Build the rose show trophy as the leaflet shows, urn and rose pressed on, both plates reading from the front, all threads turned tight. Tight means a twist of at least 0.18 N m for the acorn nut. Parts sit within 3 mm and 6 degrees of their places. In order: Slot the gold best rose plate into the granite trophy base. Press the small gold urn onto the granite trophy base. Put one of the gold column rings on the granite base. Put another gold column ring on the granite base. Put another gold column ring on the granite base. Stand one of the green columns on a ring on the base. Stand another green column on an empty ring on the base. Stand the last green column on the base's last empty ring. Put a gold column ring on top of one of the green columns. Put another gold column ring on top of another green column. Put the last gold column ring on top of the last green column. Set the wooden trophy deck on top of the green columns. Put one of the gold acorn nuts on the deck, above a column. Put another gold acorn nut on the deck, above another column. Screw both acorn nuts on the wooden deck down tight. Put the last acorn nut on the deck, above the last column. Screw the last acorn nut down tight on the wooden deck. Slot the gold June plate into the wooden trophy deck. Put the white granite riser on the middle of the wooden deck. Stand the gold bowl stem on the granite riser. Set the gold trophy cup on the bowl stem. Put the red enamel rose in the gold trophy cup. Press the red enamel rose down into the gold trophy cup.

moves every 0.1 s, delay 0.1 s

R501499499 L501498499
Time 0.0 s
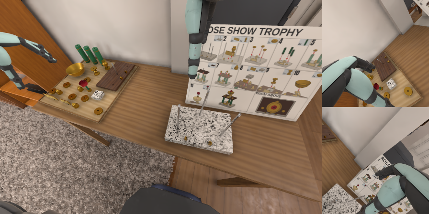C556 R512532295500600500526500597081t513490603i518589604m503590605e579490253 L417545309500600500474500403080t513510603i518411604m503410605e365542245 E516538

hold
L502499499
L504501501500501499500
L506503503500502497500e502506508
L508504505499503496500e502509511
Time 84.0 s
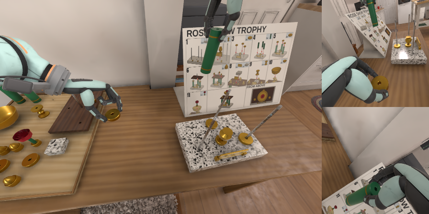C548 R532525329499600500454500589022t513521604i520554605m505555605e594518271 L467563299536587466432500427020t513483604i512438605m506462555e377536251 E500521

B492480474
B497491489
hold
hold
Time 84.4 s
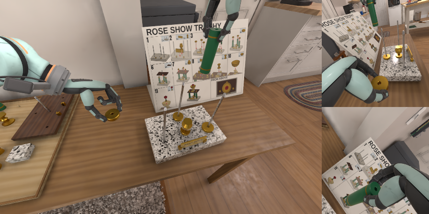C548 R531525329499600500454499589022t513521604i520554605m505555605e593519272 L466563299536587466432500427020t513483604i512438605m506462555e377537251 E500521

Lt499494499i501507499
Rt502516496
hold
hold
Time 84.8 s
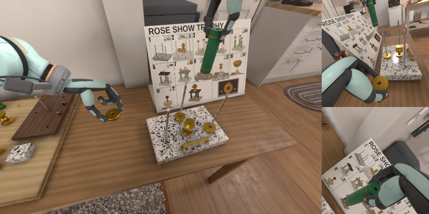C548 R532525329500600500454500589022t513521604i520554605m505555605e595519271 L467563299537587466432500427020t512483604i512438605m506462555e378536251 E500521

hold
hold
hold
L511490496
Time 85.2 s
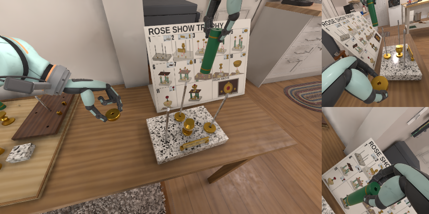C548 R532525329500600500454500589022t513521604i520554605m505555605e595519271 L467563299537587466432500427020t512483604i512438605m506462555e379536251 E500521

L523482494t501493499
L532475492
L539470490t502492499i501508499
L542467489t502493499i501507499
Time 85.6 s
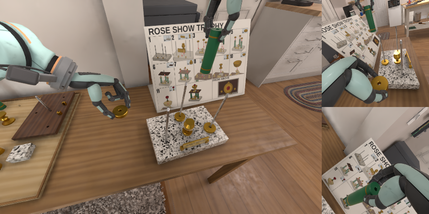C548 R532525329500600500454500589022t513521604i520554605m505555605e595519271 L476556297537587466432500427020t512483604i512438605m506462555e383534256 E500521

L543467489499500500500t501491499i501509499m500500499
L542468490t501490498i501510498
L540473490t501489498i502512498m500500498
L529493492t501487497i502513497
